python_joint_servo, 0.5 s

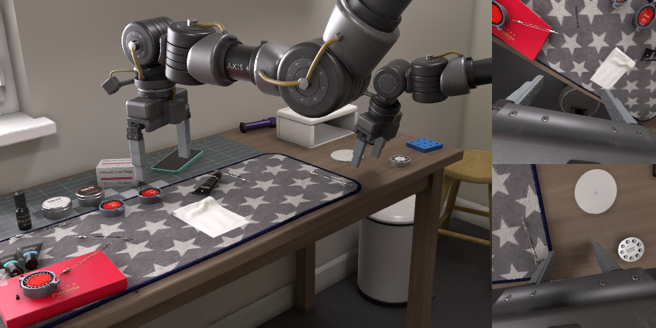R joints -10 5 -7 95 11 -68 14, 401 -292 46, 30 -10 -95, -29 -96 1, 68. L joints 30 -2 -5 70 2 -100 3, 594 218 183, 0 0 -100, 0 -100 0, 110. Torso joints 945. Camera -16 957 546, 48 -80 -37, -86 -50 -4
right.servo_j([-0.172, 0.092, -0.119, 1.656, 0.200, -1.182, 0.244])
right.gripper.move(0.068)
left.servo_j([0.521, -0.039, -0.081, 1.224, 0.043, -1.747, 0.048])
left.gripper.move(0.110)
torso.move(0.945)

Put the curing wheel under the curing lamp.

right.servo_j([-0.504, 0.197, -0.053, 1.742, 0.270, -0.465, 0.318])
left.servo_j([0.523, -0.039, -0.081, 1.219, 0.043, -1.744, 0.048])
